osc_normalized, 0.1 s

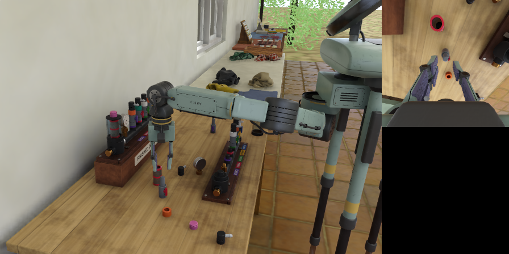R 762 197 929, 0 -1 -100, -98 -18 0, 34. Base. Camera 559 1189 1459, 10 -93 -36, -99 -12 2

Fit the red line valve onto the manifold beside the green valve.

[0.000, 0.000, -0.022, 0.000, 0.000, 0.008, 0.43, 0.000, 0.000, 0.000]
